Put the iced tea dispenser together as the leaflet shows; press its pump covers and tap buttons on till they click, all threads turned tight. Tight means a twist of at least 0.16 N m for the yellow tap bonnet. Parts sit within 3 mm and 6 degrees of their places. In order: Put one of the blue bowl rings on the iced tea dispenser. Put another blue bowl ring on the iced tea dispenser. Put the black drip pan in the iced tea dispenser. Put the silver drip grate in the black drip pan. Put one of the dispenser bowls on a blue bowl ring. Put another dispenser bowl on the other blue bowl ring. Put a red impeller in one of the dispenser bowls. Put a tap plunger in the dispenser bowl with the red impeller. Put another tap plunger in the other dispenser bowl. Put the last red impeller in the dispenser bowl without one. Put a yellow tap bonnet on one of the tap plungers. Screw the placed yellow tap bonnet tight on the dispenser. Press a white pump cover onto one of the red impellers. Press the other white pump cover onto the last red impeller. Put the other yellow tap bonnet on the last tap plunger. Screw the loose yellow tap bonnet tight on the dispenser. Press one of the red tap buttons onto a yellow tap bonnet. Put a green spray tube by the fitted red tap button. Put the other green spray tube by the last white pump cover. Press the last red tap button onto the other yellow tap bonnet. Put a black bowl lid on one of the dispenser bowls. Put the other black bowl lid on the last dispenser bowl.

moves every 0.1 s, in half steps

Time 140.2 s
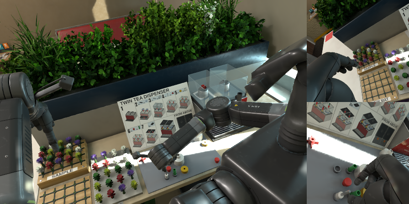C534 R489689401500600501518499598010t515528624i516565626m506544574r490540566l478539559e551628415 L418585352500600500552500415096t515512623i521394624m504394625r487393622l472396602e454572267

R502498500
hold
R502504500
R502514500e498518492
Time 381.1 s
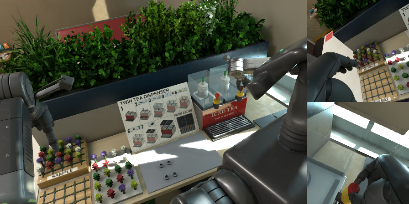C534 R599650490493595530594497533006t514534624i516564625m507545563r490543556l478542551e649600437 L418585352500600500552500415096t515512623i521394624m504394625r487393622l472396602e454572266

Ri500501500
Rt500499500i500502500
Rt500499500i500502500
Rt500498500i500502500
Rt500491500i500506500m500499504r500498503l500498502
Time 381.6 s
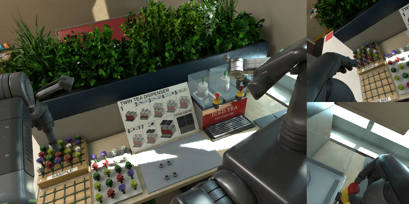C534 R599650490493595530594497533010t514531624i516567625m507545563r490543556l478542551e649600437 L418585352500600500552500415096t515512623i521394624m504394625r487393622l472396602e454572266

Rt501491500i500505500m500500506r500497504l500499503
R500498500t501494500i500502500m499500506r500498507l501498505
Rm499500506l500499504
Rm500499505r500500504
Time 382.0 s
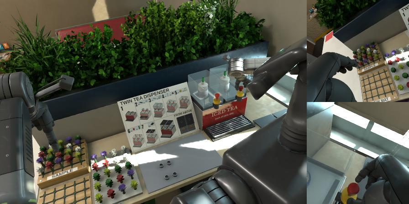C534 R599650490493595530594497533020t515523624i516571625m506545570r490540563l479540556e649600437 L418585352500600500552500415096t515512623i521394624m504394625r487393622l472396602e454572266

Rm500500502l500500502
Rm500500502r500500502
Rr500500502l500500502
Rl500500501
hold
Rl501499501
R502496500
R503480493
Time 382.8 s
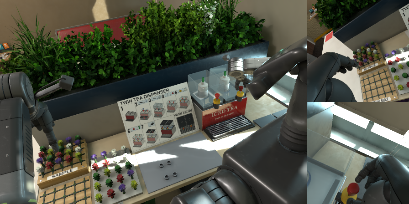C534 R599650490493595530594497533020t515523624i516571625m506544574r490540566l479539559e649600437 L418585352500600500552500415096t515512623i521394624m504394625r487393622l472396602e454572266

R507464484
R513458465
R520460449
R520470449e527488482
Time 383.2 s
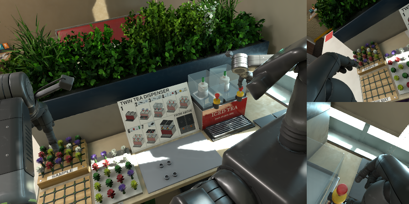C534 R601643484493595530594497533020t515523624i516571625m506544574r490540566l479539560e653599435 L418585352500600500552500415096t515512623i521394624m504394625r487393622l472396602e454572266

R516478460e520486486
R510490478
hold
R500500500
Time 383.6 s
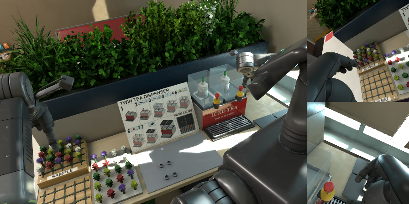C534 R603640478493595530594497533020t515523624i516571625m506544574r490540566l479539560e656597433 L418585352500600500552500415096t515512623i521394624m504394625r487393622l472396602e454572266

hold
hold
hold
Ri499500500
Rt500496501i500505501m500499505
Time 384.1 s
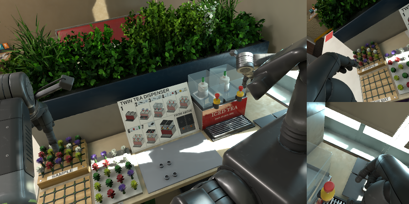C534 R603640478493595530594497533020t515523624i515571625m506544574r490540566l479539560e656597433 L418585352500600500552500415096t515512623i521394624m504394625r487393622l472396602e454572266

Rt500486502i502516502m499504522
Rt500474501i505525501m498526543
Rt500471498i507527498m498551545
Rt500478497i506519497m501551528
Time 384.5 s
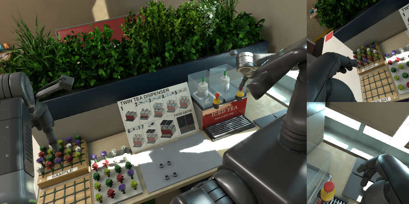C534 R603640478493595530594497533078t515495625i521600626m504578623r490540566l479539560e656597433 L418585352500600500552500415096t515512623i521394624m504394625r487393622l472396602e454572266

Rm502539508
Ri502503499m502519500
hold
R502500500t500502501i500498501m500496500
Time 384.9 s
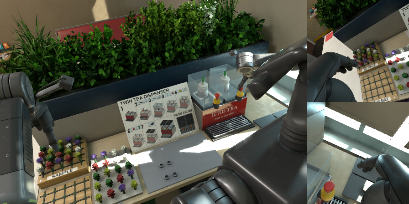C534 R603640478493595530594497533096t515488623i524605624m506605625r490540566l479539560e656597433 L418585352500600500552500415096t515512623i521394624m504394625r487393622l472396602e454572266

R509496494500496498500t500508501i500493501m500488500
R520492488499490496500t500511501i500487501m500488500
R538496486497482496500t500514501i500487500m500488500
R554504487497474496500i500489500m500488500
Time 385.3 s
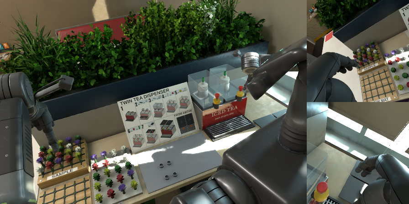C534 R608640476492596528591495541074t515501626i524591625m506590625r490540566l479539560e661598430 L418585352500600500552500415096t515512623i521394624m504394625r487393622l472396602e454572266

R567514490497468495500t500505499i500489500m500488500
R575522495496464493500t500503498i500488500m500489500
R575530499496462493500t500508499i500491500m500495500
R574534501494462493500t500511500m500497500
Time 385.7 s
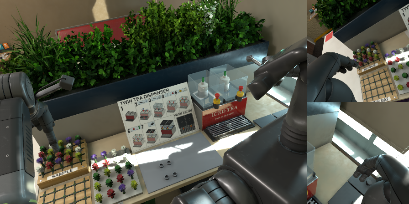C534 R622645475490597524578493562055t515509624i524578625m506579625r490540566l479539560e676605416 L418585352500600500552500415096t515512623i521394624m504394625r487393622l472396602e454572266

R572536504494462493500t500503500m500497500
R569536506496462493500t501513499i500492499m500492498r500500498l500501498
R569538508496462493500t500503500i500499500m500499500r499500500l500501500e542534414
R567540509496464493500t500508499i500497499m500498499r500500499e531532422
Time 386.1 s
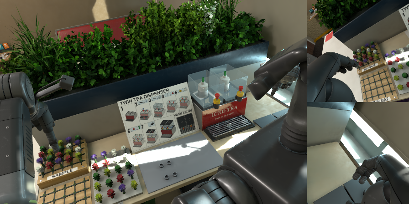C534 R636652475489598518559492581041t515518624i524574625m506574625r490540565l479540559e687612398 L418585352500600500552500415096t515512623i521394624m504394625r487393622l472396602e454572266

R566544511496464493500t500498500i500504500m500504501r500500501l500500501
R566544511496462493500
R564546512496462493500
R562546514496462493500
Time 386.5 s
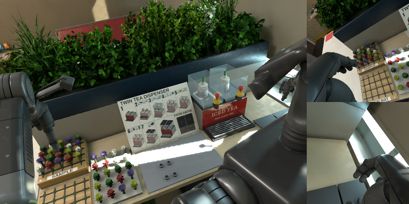C534 R648660477490599513539492592045t515517624i524577625m506577625r490540566l479540559e691615385 L418585352500600500552500415096t515512623i521394624m504394625r487393622l472396602e454572266

R560548514496462493500
R560550512496462493500e505502474
R558552513496462493500e503498485
R556554513496462493500e501496496
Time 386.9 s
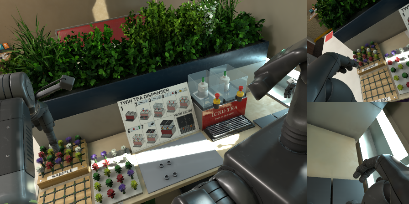C534 R660670479492599508513494599045t515516624i524577625m506577625r490540566l479539559e692615380 L418585352500600500552500415096t515512623i521394624m504394625r487393622l472396602e454572267

R554554514496462493500e499494506
R551558512496462491500
R547560513496462491500
R541562512496462493500
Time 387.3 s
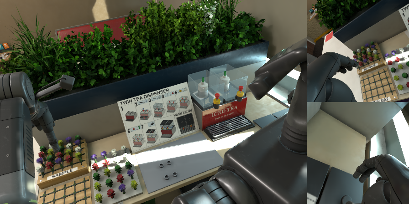C534 R671682481496600503487497599045t515516624i524577625m506577625r490540566l479539559e692614383 L418585352500600500552500415096t515512623i521394624m504394625r487393622l472396602e454572267

R531560510496466493500
R520556508497470495500
R509546504499480496500
R502534502
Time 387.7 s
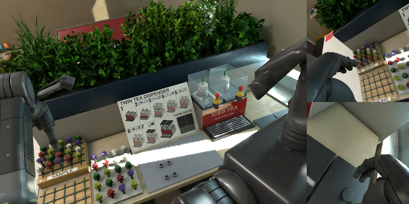C534 R676695482499600501467499594045t515516624i524577625m506577625r490540566l479539559e690615389 L419585352500600500552500415096t515512623i521394624m504394625r487393622l472396602e454572267

R498520500500498498500
hold
hold
hold
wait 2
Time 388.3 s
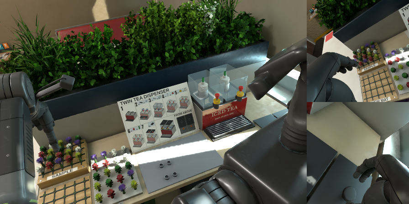C534 R676696482500600500467500594045t515516624i524577625m506577625r490540566l479539559e689616390 L418585352500600500552500415096t515512623i521394624m504394625r487393622l472396602e454572266

R494498501
hold
hold
hold
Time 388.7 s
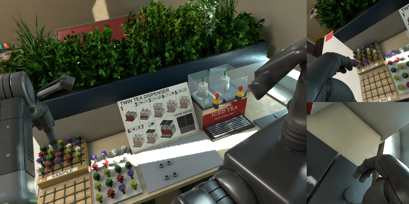C534 R675696482500600500467500594045t515516624i524577625m506577625r490540566l479539559e689615390 L418585352500600500552500415096t515512623i521394624m504394625r487393622l472396602e454572267

R505514503e498512500
R511528504e495514507
R509536504
R503532504
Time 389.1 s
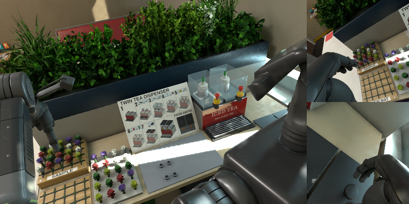C534 R677700483500600500467500594045t515516624i524577625m506577625r490540566l479539559e689617392 L418585352500600500552500415096t515512623i521394624m504394625r487393622l472396602e454572267

R500520502
hold
hold
Rt500503500i500498500m500497500
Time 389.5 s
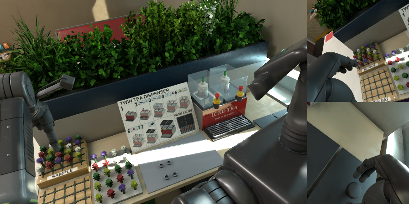C534 R677704483500600500467500594045t515516624i524577625m506577625r490540566l479539559e688618393 L419585352500600500552500415096t515512623i521394624m504394625r487393622l472396602e454572267

R498500500t500505500i500496500m500495500
Rt500505500i500496500m500495500
Rt500504500i500496500m500495500
Rt500503500i500496500m500495500
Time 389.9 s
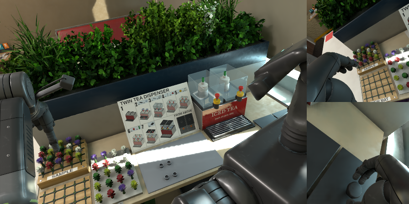C534 R677704483500600500467500594036t515521624i524573625m506572625r490540566l479539559e688618393 L418585352500600500552500415096t515512623i521394624m504394625r487393622l472396602e454572267

Rt500503500i500496500m500495500
Rt500503500i500496500m500495500
Rt500503500i500496500m500495500
Rt499503500i500496500m500495500
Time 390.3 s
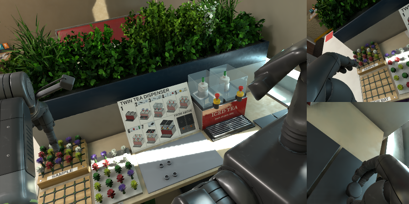C534 R677704483500600500467500594027t516524624i524568625m506566626r490540566l479539559e688618393 L419585352500600500552500415096t515512623i521394624m504394625r487393622l472396602e454572267

Rt499501500i500496500m500500499
Rt500499500i500496500m500501499
R498500500t500501500i500501500m500498499
Rt501512498i499496499m500493499r500500499l500500499
